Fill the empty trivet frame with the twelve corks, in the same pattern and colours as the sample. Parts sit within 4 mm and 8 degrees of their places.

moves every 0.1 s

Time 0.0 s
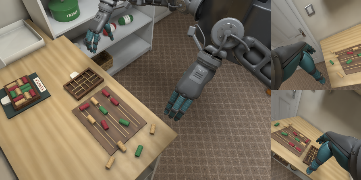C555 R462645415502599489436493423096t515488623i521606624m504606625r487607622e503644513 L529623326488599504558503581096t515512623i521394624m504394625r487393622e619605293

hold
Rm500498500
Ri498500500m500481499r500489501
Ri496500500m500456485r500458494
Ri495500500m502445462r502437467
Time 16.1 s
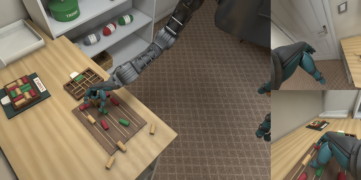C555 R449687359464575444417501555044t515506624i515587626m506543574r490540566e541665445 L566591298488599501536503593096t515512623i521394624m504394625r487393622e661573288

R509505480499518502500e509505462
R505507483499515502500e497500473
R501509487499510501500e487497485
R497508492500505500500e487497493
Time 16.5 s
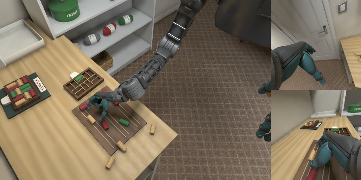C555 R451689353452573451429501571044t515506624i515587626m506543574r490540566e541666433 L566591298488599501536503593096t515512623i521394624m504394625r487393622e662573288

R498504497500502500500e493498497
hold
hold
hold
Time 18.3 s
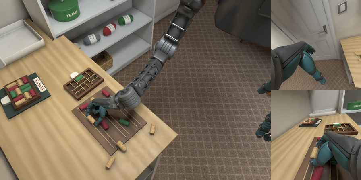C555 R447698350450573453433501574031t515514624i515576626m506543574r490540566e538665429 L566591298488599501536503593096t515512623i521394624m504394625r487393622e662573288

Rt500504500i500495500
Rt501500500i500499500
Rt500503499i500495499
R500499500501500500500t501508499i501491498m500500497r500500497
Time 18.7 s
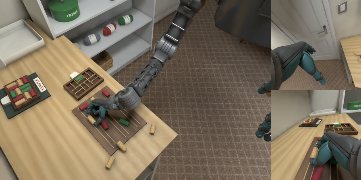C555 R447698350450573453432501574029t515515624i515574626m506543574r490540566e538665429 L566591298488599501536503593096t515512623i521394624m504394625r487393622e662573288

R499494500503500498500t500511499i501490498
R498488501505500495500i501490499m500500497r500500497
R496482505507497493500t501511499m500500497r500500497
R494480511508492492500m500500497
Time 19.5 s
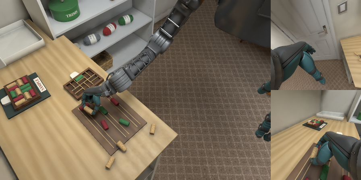C555 R444688357469584457419500559027t515516624i515573625m506543567r490541559e530663440 L566591298487599501536503593096t515512623i521394624m504394625r487393622e662573288

R490495524501481499500
R490496525501482499500t500510499m500501498r500501498
R490497525500482500500
R489498525500482500500
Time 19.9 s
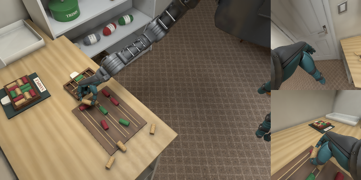C555 R440686368484585450405500531027t515516624i515573625m506544564r490542556e527658457 L566591298487599501536503593096t515512623i521394624m504394625r487393622e662573288

R489499525500481500500e486476540
R489499525500481499500
R489499525500482499500
R490499525500482500500
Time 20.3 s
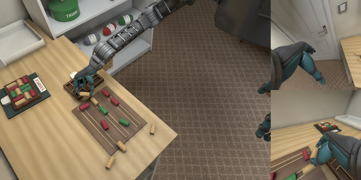C555 R436685379498586448400500504027t515516624i515573625m506544563r490542556e521647472 L566591298487599501536503593096t515512623i521394624m504394625r487393622e662573288

R490500524500482500500
R490500524500481500500
R489500524500481499500
R490501523500482499500
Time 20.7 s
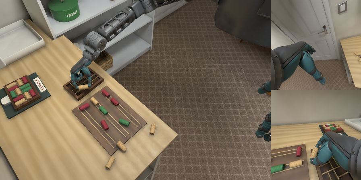C555 R433685389512586450403500477027t515516624i515573625m506544563r490542556e514631483 L566591298487599501536503593096t515512623i521394624m504394625r487393622e662573288

R490501522499482499500
R491502521499482499500
R491502520499482499500
R492503518498481499500
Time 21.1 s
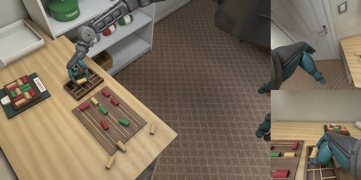C555 R429686398525585454412501453027t515516624i515573625m506544563r490542556e510626483 L566591298487599501536503593096t515512623i521394624m504394625r487393622e662573288

R493505516497481498500
R493507514496482497500
R494509512495485495500
R495511509493488494500
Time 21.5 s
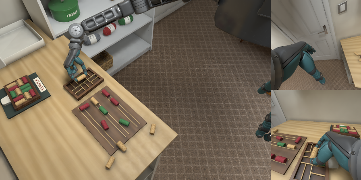C555 R426688404540581457426500432027t515516624i515573625m506544563r490542556e505631473 L566591298488599501536503593096t515512623i521394624m504394625r487393622e661573288

R497511505493493494500
R499509502495497495500
R500505501498500497500
hold
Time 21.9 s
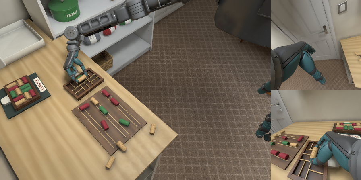C555 R426692406548574453431499428027t515516624i515573625m506544563r490542556e501633465 L566591298488599501536503593096t515512623i521394624m504394625r487393622e661573288

hold
hold
R498503500500499500500
R497505500501499499500
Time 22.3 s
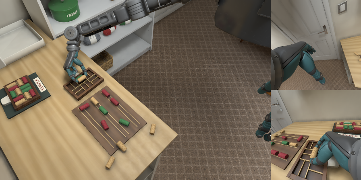C555 R426692406549574453431500427027t515516624i515573625m506544563r490542556e501633464 L566591298488599501536503593096t515512623i521394624m504394625r487393622e661573288

R497507499
R499508500
R500508500
R500505500
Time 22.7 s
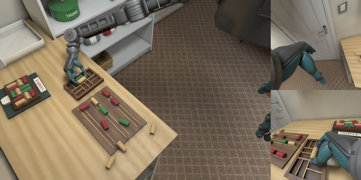C555 R425695406549574454431501427027t515516624i515573625m506544563r490542556e500633460 L566591298488599501536503593096t515512623i521394624m504394625r487393622e661573288

R500503500
hold
hold
hold
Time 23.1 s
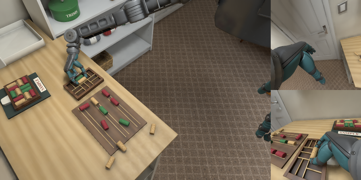C555 R425696406549574454431501427027t515516624i515573625m506544563r490542556e499633460 L566591298488599501536503593096t515512623i521394624m504394625r487393622e661573288

hold
Re498496501
Re496492503
Re495491504
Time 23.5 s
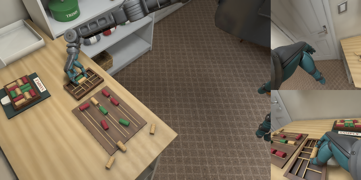C555 R425696406549574454431501427027t515516624i515573625m506544563r490542556e499632460 L566591298488599501536503593096t515512623i521394624m504394625r487393622e662573288

Re495491505
R500499501t501509499i501492499m500501499r500501500e495492505
Rt500504500i500497500e497494503
Rt500499500i500501500m500499500r500499500
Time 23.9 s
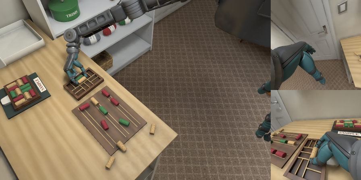C555 R425696406549574454431501427029t515516625i515574626m506545563r490543556e497628462 L566591298488599501536503593096t515512623i521394624m504394625r487393622e662573288

Rt500497500i500502500m500499501r500499500
Rt500495500i500504500
Rt500488500i500514500m500500504r500499504
Rt500492500i500512500m500500506r500499505
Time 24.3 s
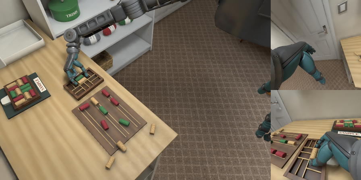C555 R425696406549574454431501427037t515510625i515580626m506544564r490542557e497628462 L566591298488599501536503593096t515512623i521394624m504394625r487393622e662573288

Rt500496500m500499507r500499507
Rm500500506r500499506
R502493498m500500504
R505484494499502501500m500500503r500500502
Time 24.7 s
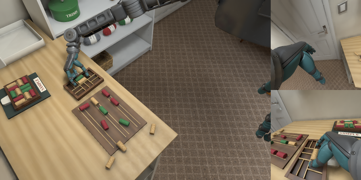C555 R426694405549574454431500428045t515506625i515588626m506544573r490540565e498628463 L566591298488599501536503593096t515512623i521394624m504394625r487393622e662573288

R510483488499506501500r500500501
R517488482498510501500m500500501e519498536
R522491477497513502500
R526493473496516503500
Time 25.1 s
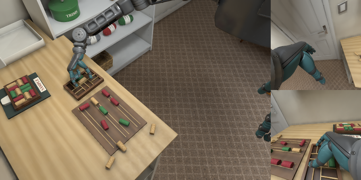C555 R432688397539574445421497439045t515506625i515588626m506543574r490540566e505626477 L566591298488599501536503593096t515512623i521394624m504394625r487393622e662573288

R529494469496517503500
R531496466496518503500
R531496465496518504500
R529495466495517504500e470445497
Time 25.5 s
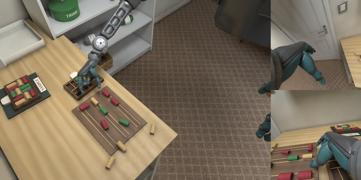C555 R443687384523572435409491459045t515506625i515588626m506543574r490540566e508618487 L566591298488599501536503593096t515512623i521394624m504394625r487393622e661573288

R528496468495515504500e459439479
R525499472497514503500e466459471
R521500477499513503500e484489481
R517499480499512503500e499515493
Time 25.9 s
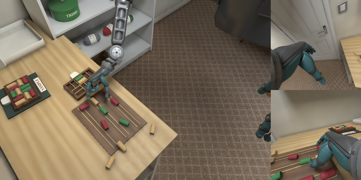C555 R454686370503570429403485481045t515506625i515588626m506543574r490540566e495602478 L566591298488599501536503593096t515512623i521394624m504394625r487393622e662573288

R519500478499511503500e509534499
R525501471498514503500e516551497
R531501464498517504500e522566488
R534501460499518504500
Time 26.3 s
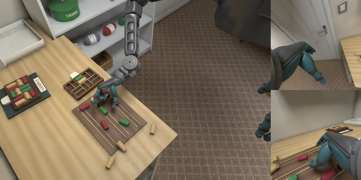C555 R464687358484568429402480503045t515506625i515588626m506543574r490540566e501622476 L566591298488599501536503593096t515512623i521394624m504394625r487393622e661573288

R534501460499518505500
R532500461499519505500
R531501463500519505500
R530502463500519505500
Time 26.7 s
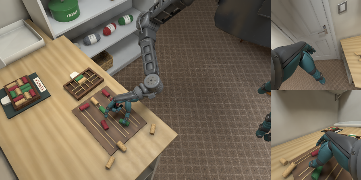C555 R476687342461566436408474529045t515506625i515588626m506543574r490540566e515649458 L566591298488599501536503593096t515512623i521394624m504394625r487393622e661573288

R528502464500519505500
R527503465500518505500
R525503467501518505500e531517438
R521505470501518504500e528509439
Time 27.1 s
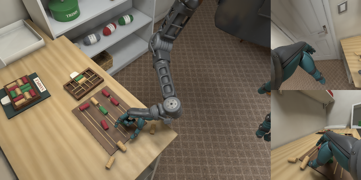C555 R485688329443564448419468549045t515506625i515588626m506543574r490540566e529662432 L566591298488599501536503593096t515512623i521394624m504394625r487393622e661573288

R516505473501517504500e525503444
R508507480501512503500e514497458
R501508487501507502500e505495473
R497506495
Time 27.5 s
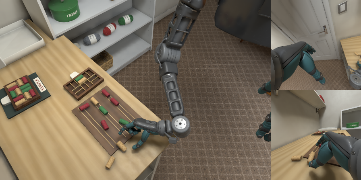C555 R488691321431562461432463563045t515506625i515588626m506543574r490540566e536662413 L566591298488599501536503593096t515512623i521394624m504394625r487393622e662573288

R499503498
hold
hold
R496505497500500499500t500503500i500497500
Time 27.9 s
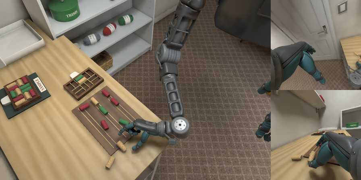C555 R488692320432562461431464563045t515506625i515588626m506543574r490540566e536662412 L566591298488599501536503593096t515512623i521394624m504394625r487393622e662573288

R493511495500501499500
R491512493t500503500i500497500
R491511493t500503500i500496500
R492508495i500496500
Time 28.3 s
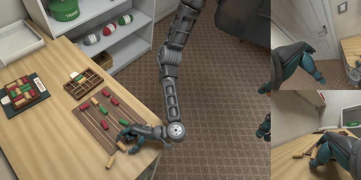C555 R485696318432562462432464564040t515509625i515584626m506543574r490540566e536660408 L566591298488599501536503593096t515512623i521394624m504394625r487393622e662573288

R495506497t500503500i500496500
Rt500503500i500496500
Rt500503500i500495500
Rt500503500i500495500
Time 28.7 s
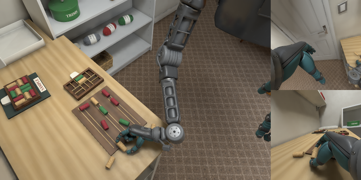C555 R484698317432562462432464564033t515513625i515577626m506543574r490540566e536660407 L566591298488599501536503593096t515512623i521394624m504394625r487393622e662573288

Rt500503500i500494500
Rt500504500i500494500
R499498501t500504500i500494500
R498490502t501502499i501496499
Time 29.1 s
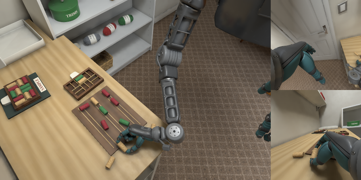C555 R484698317432562462432464564029t514515625i515573626m506543574r490540566e536660407 L566591298488599501536503593096t515512623i521394624m504394625r487393622e662573288

R495482506t501507499i501493498m500500498r500500499
R484479517499501498500t501511499i501490498m500500497r500500497e485501521
R473481530498501496500m500500497e478501533
R465485538498500496500t501512499m500500497r500500497e477500540
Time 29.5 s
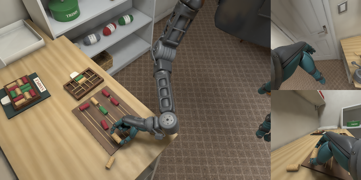C555 R476689326434564461431468565027t515516625i515573625m506543571r490540563e531661416 L566591298487599501536503593096t515512623i521394624m504394625r487393622e662573288

R464490540498500496500i501489498m500500497r500500497e479498542
R463493540497501496500t500510499m500500497e481495541
R462495540497501496500m500500497r500500497e482493540
R462496541498500496500e483491540
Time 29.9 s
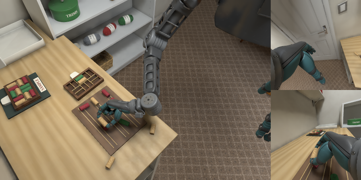C555 R460686343438566459429475566027t515516625i515572625m506544567r490540559e522659433 L566591298487599501536503593096t515512623i521394624m504394625r487393622e662573288

R463497542498500496500m500500497r500501497e484489539
R463497541498501495500e493491536
R463498540498501495500m500500497e502495532
R463499541498501496500m500501498r500501499e508499529
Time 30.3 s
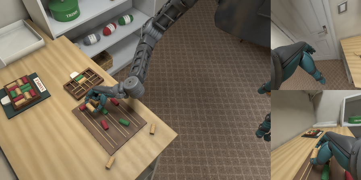C555 R445685361442569457428482567027t515516625i515572625m506544564r490541557e519655449 L566591298487599501536503593096t515512623i521394624m504394625r487393622e662573288

R463500541497500496500e511501525
R462500541497500496500e511501521
R462500541498501496500m500501499r500501499e511501516
R463502542498501495500e505497515
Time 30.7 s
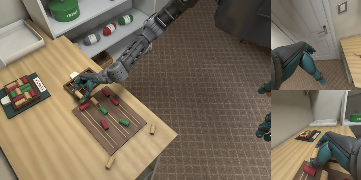C555 R429685378446570454428489568028t515516625i515572625m506545563r490543556e524656458 L566591298487599501536503593096t515512623i521394624m504394625r487393622e662573288

R463503541497501495500e502497513
R465504537497501496500e517512492
R469506532497500495500e536529460
R481513522498500496500e534527453
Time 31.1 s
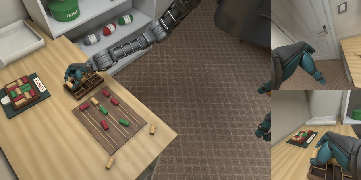C555 R416687394451572450427498569028t515516625i515572625m506545562r490543556e531660454 L566591298488599501536503593096t515512623i521394624m504394625r487393622e661573288

R490517513499500498500e519514467
R494512506e507505484
hold
R500501499500501500500
